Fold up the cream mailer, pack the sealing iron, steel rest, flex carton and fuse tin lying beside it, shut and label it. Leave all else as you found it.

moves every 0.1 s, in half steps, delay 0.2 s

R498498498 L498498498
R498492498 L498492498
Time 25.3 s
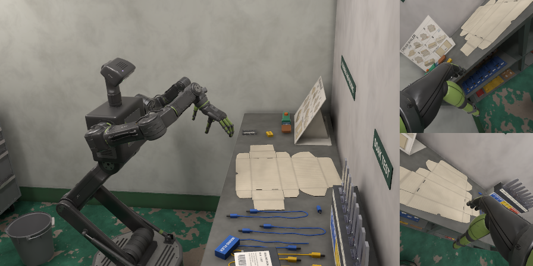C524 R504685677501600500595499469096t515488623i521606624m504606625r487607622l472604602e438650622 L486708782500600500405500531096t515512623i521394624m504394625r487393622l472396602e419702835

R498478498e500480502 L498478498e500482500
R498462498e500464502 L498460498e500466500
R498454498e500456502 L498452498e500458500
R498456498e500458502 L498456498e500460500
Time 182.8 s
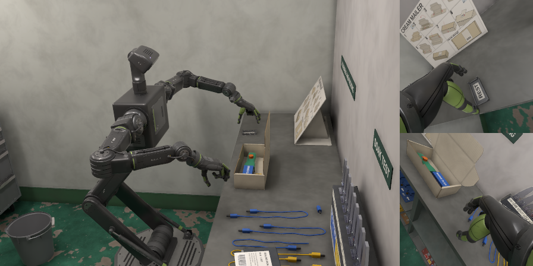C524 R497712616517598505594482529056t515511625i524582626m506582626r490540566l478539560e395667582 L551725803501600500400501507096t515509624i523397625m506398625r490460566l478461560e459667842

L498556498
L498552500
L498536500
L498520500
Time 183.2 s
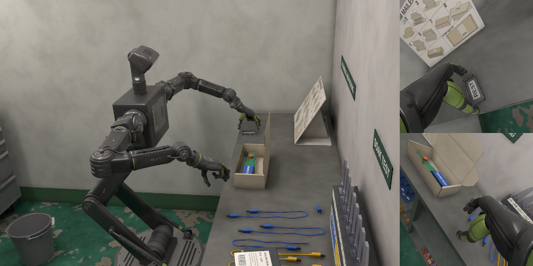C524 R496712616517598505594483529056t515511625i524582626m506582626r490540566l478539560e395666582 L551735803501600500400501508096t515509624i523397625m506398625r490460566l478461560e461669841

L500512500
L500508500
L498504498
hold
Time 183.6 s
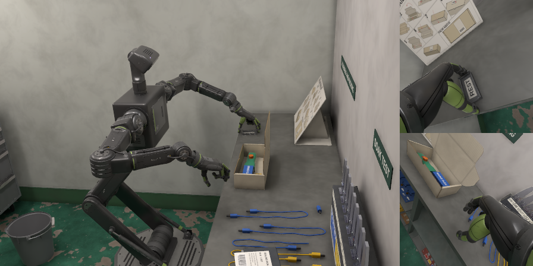C524 R496712616517598505594483529056t515511625i524582626m506582626r490540566l478539560e395666582 L551740803501600500400501508096t515509624i523397625m506398625r490460566l478461560e462671841

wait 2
L500502502
L500504502
hold
Lm500499500
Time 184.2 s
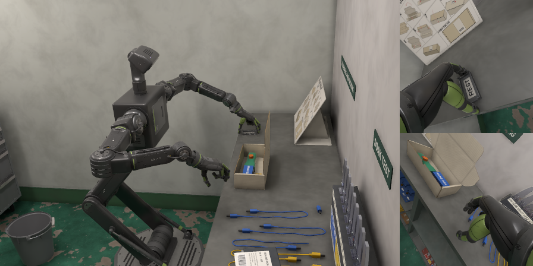C524 R496712616517598505594483529056t515511625i524582626m506582626r490540566l478539560e395666582 L551741803501600500400501508096t515509624i523397625m506398625r490460566l478461560e462671840

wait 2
Lt500492501i500506500m500505500
R500498500
Li500505500
Lt500495500i500505500m500506500
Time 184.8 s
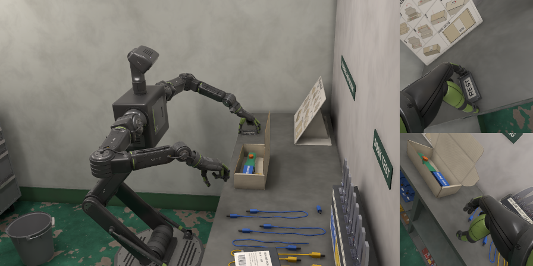C524 R496712616517598505594483529056t515511625i524582626m506582626r490540566l478539560e395666582 L551741803502600500400502508090t515505624i523401625m507399625r490460566l478461560e462671840

Li500506500m500506500
Lt500495500m500506501
Lt500499500i501500500m500506501
Li500499500
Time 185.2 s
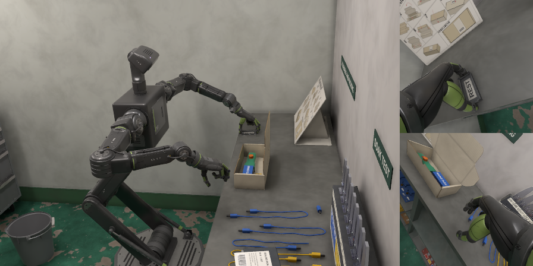C524 R496712616517598505594482529056t515511625i524582626m506582626r490540566l478539560e395666582 L551741803502600500400502508082t515502624i523407625m507403625r490460566l478461560e462671840

hold
Lm500505500
hold
Lt500498500i500502500m500501500
Lt500492501i500505501m500503501r500500499l501500499
Lt500486501i500507501m500506500r500500497l501500497
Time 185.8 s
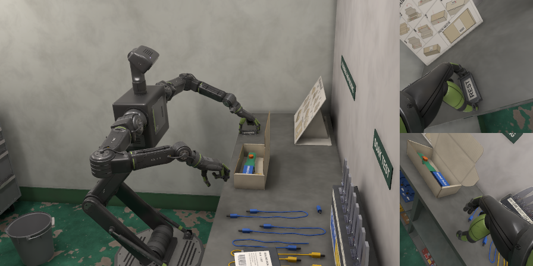C524 R496712616517598505594483529056t515511625i524582626m506582626r490540566l478539560e395666582 L551741803502600500400502508081t515502624i524406625m507405625r490460566l478461560e462671840

Lt501482501i500508501m500508500
Lr500500497
Li499509501m500508500r500500497l500500498
Ll501500498
Lr500500497l501500498
Lr500500497l500499498
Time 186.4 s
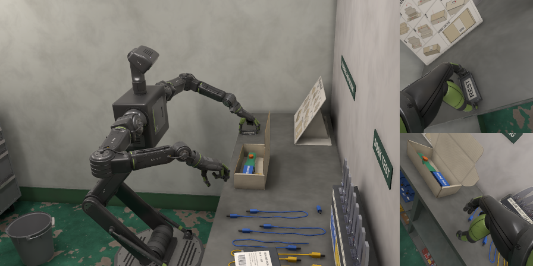C524 R496712616517598505594482529056t515511625i524582626m506582626r490540566l478539560e395666582 L551741803502600500400502508079t515500624i524407625m507406625r490460562l479460556e462671840

hold
L498496500r500499497l500500498
L498486500l500499498
L500460500
L502428500
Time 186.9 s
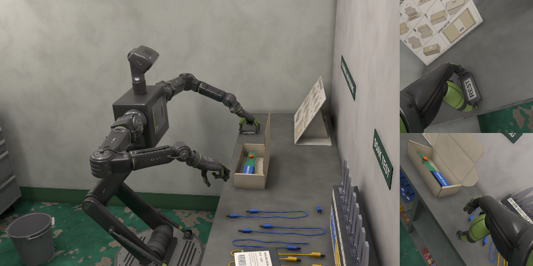C524 R496712616517598505594483529056t515511625i524582626m506582626r490540566l478539560e395666582 L551741803501600500400501508079t515500624i524407626m507406625r490460559l479460553e462671841

L500410498r500499499l500499499
L498406498
L498428498
L500464500m499508500r499498499
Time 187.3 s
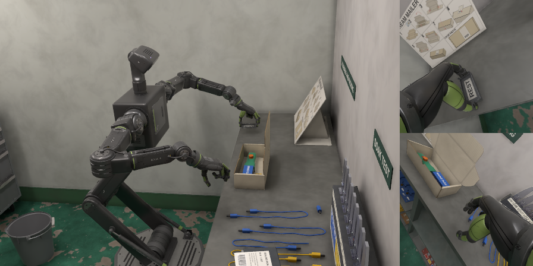C524 R497712616517598505594483529056t515511625i524582626m506582626r490540566l478539560e395666582 L551730803501600500400501508079t515500624i524407626m507406625r490459557l478459552e460668842

hold
hold
hold
L500480478502512500500
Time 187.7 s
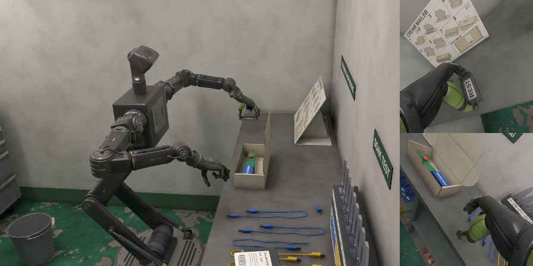C524 R496712616517598505594483529056t515511625i524582626m506582626r490540566l478539560e395666582 L551718803501600500400501508078t515500624i523407626m506406625r490457556l478458551e459666842

L499464454504524500500
L499472438506530499500
L500490430506532499500
L500498430504534498500
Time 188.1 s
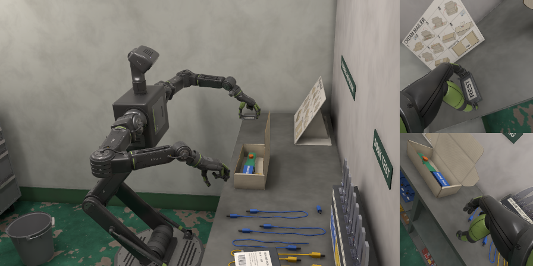C524 R496712616517598505594483529056t515511625i524582626m506582626r490540566l478539560e395666582 L551716800501600501401501514078t515500624i523407626m506406625r490457556l478458551e461667841

L500498430504534498500
L500498430506534497500
L500498430506536497500
L500498430504536496500
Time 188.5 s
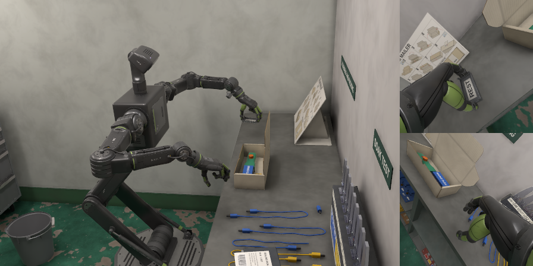C524 R497712616517598505594483529056t515511625i524582626m506582626r490540566l478539560e395666582 L551714785503600505408501538078t515500624i523407626m506406625r490457556l478458551e468670838

L500498430504534496500
L498498430504534496500
L499498432504534496500e537510470
L499498432504534496500e539504468
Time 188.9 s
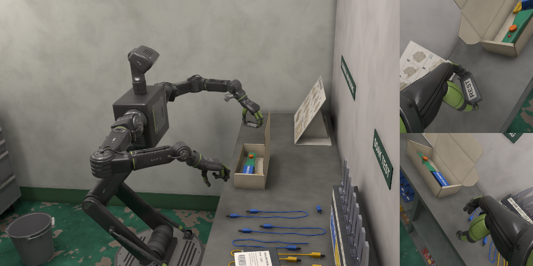C524 R497712616517598505594483529056t515511625i524582626m506582626r490540566l478539560e395666582 L552714767508599508424501564078t515500624i523407626m506406625r490457556l478458551e477674832

L499498432504534496500
L498498430502534496500
L499498432501536494500
L499498432501536494500t499484500m501507500
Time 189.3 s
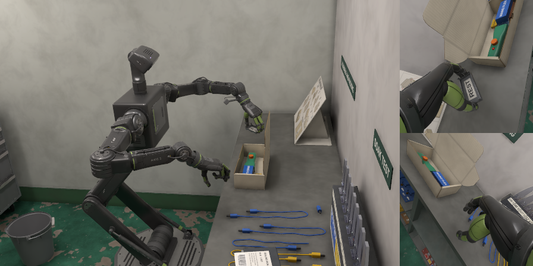C524 R497713616517598505594483529056t515511625i524582626m506582626r490540566l478539560e395666582 L552714752513599508443500582078t515500624i523407626m506406625r490457556l478458551e485676825

L499498432501534494500
L499498432501534494500
L499498432501534494500
L499498434501534494500
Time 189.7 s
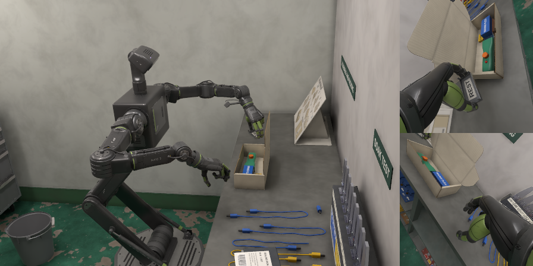C524 R497712616517598505594483529056t515511625i524582626m506582626r490540566l478539560e395666582 L553714736519598506468501595078t514500624i523407626m507406625r490457556l478458551e493679815

L499498434501534494500
L499498434499534492500t501484501m499508500
L499498434499534492500
L499498434499534494500
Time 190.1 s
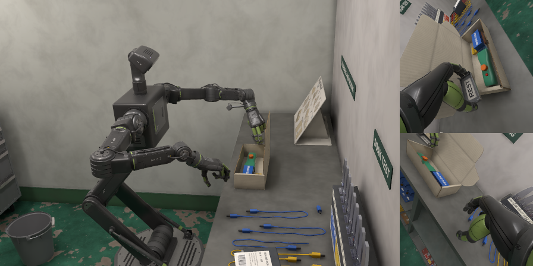C524 R497712616517598505594483529056t515511625i524582626m506582626r490540566l478539560e394666582 L553715722523597502490500600078t514500624i524407626m507406625r490457556l478458551e500681804

L499502438499532494500
L500524462498520496500e510506465
L499550490
L496560504
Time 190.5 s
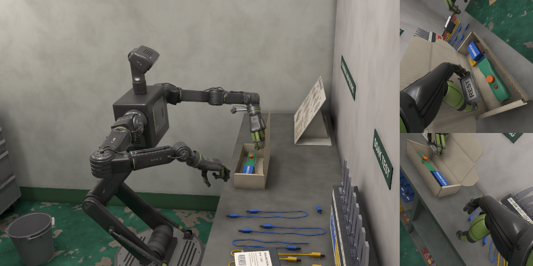C524 R497713616517598505594483529056t515511625i524582626m506582626r490540566l478539560e394666582 L554715707528596496517500599079t514500624i523407626m506406625r490457556l478458551e505682791

L497562506
L498560504t502483501
L498558500
L498546502
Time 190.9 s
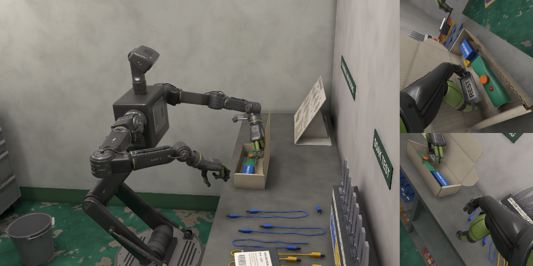C524 R497713616517598505594483529056t515511625i524582626m506582626r490540566l478539560e394666582 L554726703528596493522500597079t514500624i523407626m506406625r490457556l478458551e504687790

L498532502
L496516502
hold
hold
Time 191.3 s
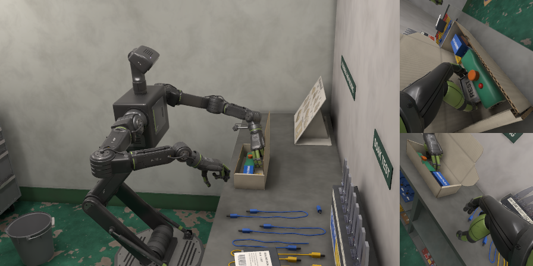C524 R497713616517598505594483529056t515511625i524582626m506582626r490540566l478539560e394666582 L554739703528596493522500598078t515500624i523407626m506406626r490457556l478458551e502692789

L498500502
Lt499488501i500506501m501506500
L498500502502502500500t500496500i500502500m500502500
Lt500501500i500499500m500499500
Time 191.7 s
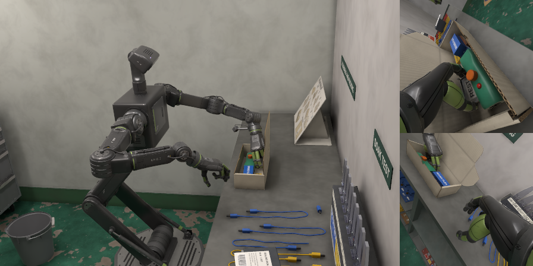C524 R496713616517598505594483529056t515511625i524582626m506582626r490540566l478539560e394666582 L554739704528596493522501598078t516500624i523407626m506406626r490457556l478458551e502693789

Lt500503500i500497500m500497500
Lt500505500i500495500m500495500
Lt500505500i500494500m500495500r500502504l501502503
Lt500503500i501495500r500501504l500501503
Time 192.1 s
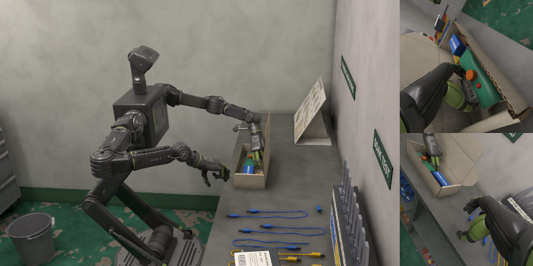C524 R497713616517598505594483529056t515511625i524582626m506582626r490540566l478539560e394666582 L554740704528596494523500597082t516502624i523405625m506405626r490457556l478458551e502693788

Lr500502507l500501504
Li501500500r500500504
Li500501500r500500504l501502504
L500494502i500501500r500500502
